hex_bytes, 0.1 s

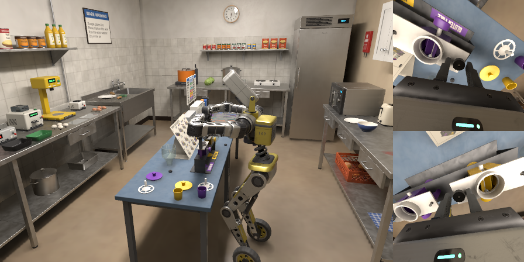R 66 683 1895, 0 100 0, 35 0 94, 36. L 16 683 1692, 0 100 0, 1 0 -100, 36. Base. Camera 875, -1 32 95, 100 2 0

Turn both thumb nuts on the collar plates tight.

800800800803801542AB47FC7FF8017FF80152EAB5800800800
